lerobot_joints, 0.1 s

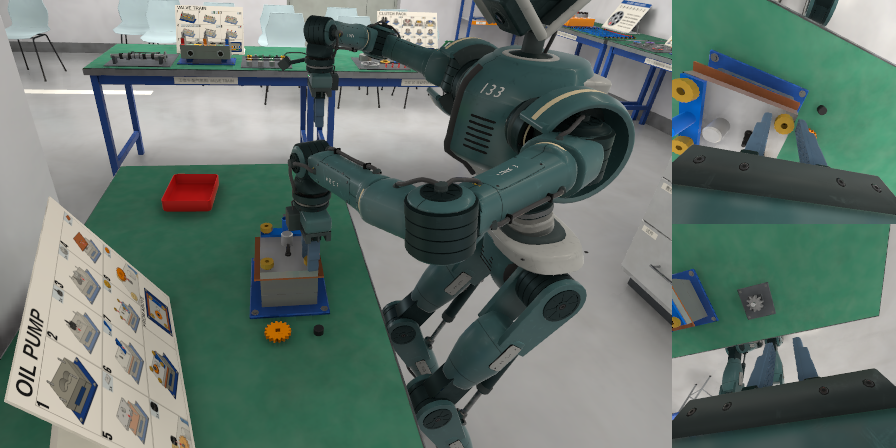R joints 100 64 -85 116 -79 101 -127, 392 -277 260, -1 0 -100, 0 -100 0, 26. L joints 85 33 -94 101 84 -84 -103, 448 111 114, 0 0 -100, -15 99 0, 34. Torso joints 385. Base. Camera 526 830 638, -15 -84 -52, -99 14 4
{"right_j1.pos": 100.2, "right_j2.pos": 64.2, "right_j3.pos": -85.0, "right_j4.pos": 116.1, "right_j5.pos": -79.5, "right_j6.pos": 100.9, "right_j7.pos": -127.0, "right_grip.pos": 23, "left_j1.pos": 85.0, "left_j2.pos": 33.1, "left_j3.pos": -94.0, "left_j4.pos": 101.1, "left_j5.pos": 84.4, "left_j6.pos": -83.9, "left_j7.pos": -102.9, "left_grip.pos": 31, "t1.pos": 384.8, "forward.pos": 0.0, "left.pos": 0.0, "turn_left.pos": 0.0}

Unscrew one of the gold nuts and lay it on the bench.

{"right_j1.pos": 100.1, "right_j2.pos": 64.3, "right_j3.pos": -85.1, "right_j4.pos": 116.1, "right_j5.pos": -79.5, "right_j6.pos": 100.8, "right_j7.pos": -127.0, "right_grip.pos": 23, "left_j1.pos": 85.3, "left_j2.pos": 33.0, "left_j3.pos": -94.5, "left_j4.pos": 101.2, "left_j5.pos": 84.4, "left_j6.pos": -83.5, "left_j7.pos": -130.6, "left_grip.pos": 31, "t1.pos": 385.6, "forward.pos": -0.2, "left.pos": -0.1, "turn_left.pos": 0.0}
